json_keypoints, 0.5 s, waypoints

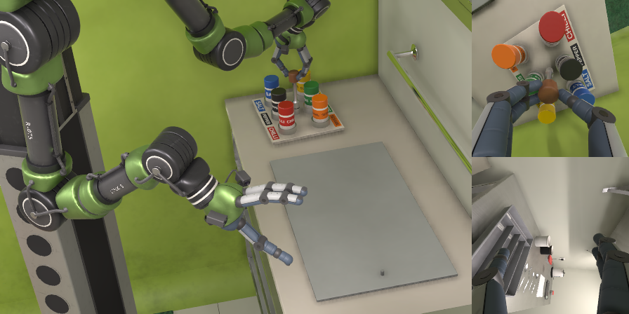R 532 -257 404, 98 -6 -20, 20 -2 98, 126, tips 0 -75 146, 12 74 147, -12 74 147. L 271 703 147, 0 0 -100, -100 5 0, 22, tips 0 19 143, 12 -21 146, -12 -20 145. Base. Camera 836 -1209 1246, -31 76 -57, 95 31 -10
{"right": {"points": [414.4, -249.6, 429.0, 516.8, -256.1, 333.0, 546.5, -258.6, 476.0], "thumb": [0.0, -74.9, 145.6], "index": [11.5, 73.7, 146.7], "middle": [-11.5, 73.7, 146.7]}, "left": {"points": [271.4, 703.3, 267.2, 250.6, 704.5, 147.3, 292.2, 702.5, 147.2], "thumb": [0.0, 18.6, 142.7], "index": [11.5, -20.6, 145.9], "middle": [-11.5, -19.7, 145.3]}, "base": [0.0, 0.0, 0.000]}

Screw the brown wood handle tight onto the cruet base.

{"right": {"points": [414.5, -249.6, 428.8, 517.0, -256.1, 332.9, 546.5, -258.5, 476.0], "index": [11.5, 73.6, 146.8], "middle": [-11.5, 73.6, 146.8]}, "left": {"points": [272.0, 704.7, 267.3, 266.6, 715.9, 147.3, 277.0, 693.4, 147.3], "thumb": [0.0, -18.9, 117.2], "index": [11.5, 14.7, 127.8], "middle": [-11.5, 14.7, 128.2]}, "base": [-0.1, -0.1, 0.000]}
